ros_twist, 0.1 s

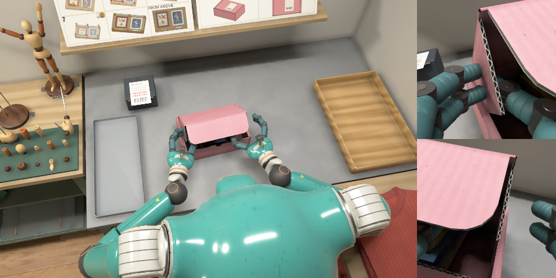R 456 -113 900, 96 26 -11, 28 -94 20, 85, tips 0 -51 146, 12 50 146, -12 50 147. L 468 99 896, 96 -26 -10, -27 -94 -20, 0, tips 0 7 146, 12 -11 148, -12 -6 146. Base. Camera -192 150 1944, 51 -11 -85, -20 -98 1

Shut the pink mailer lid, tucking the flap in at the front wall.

right_twist: {linear: {x: -0.078, y: -0.120, z: 0.023}, angular: {x: 0.00, y: 0.00, z: 0.00}}
right_gripper: {position: 0.084}
right_thumb: {thumb_x: 0.000, thumb_y: 0.000, thumb_z: 0.000}
right_index: {index_x: 0.000, index_y: 0.000, index_z: 0.000}
right_middle: {middle_x: 0.000, middle_y: 0.000, middle_z: 0.000}
left_twist: {linear: {x: 0.000, y: 0.000, z: 0.000}, angular: {x: 0.00, y: 0.00, z: 0.00}}
left_gripper: {position: 0.000}
left_thumb: {thumb_x: 0.000, thumb_y: 0.000, thumb_z: 0.000}
left_index: {index_x: 0.000, index_y: 0.000, index_z: 0.000}
left_middle: {middle_x: 0.000, middle_y: 0.000, middle_z: 0.000}
cmd_vel: {linear: {x: 0.000, y: 0.000}, angular: {z: 0.00}}
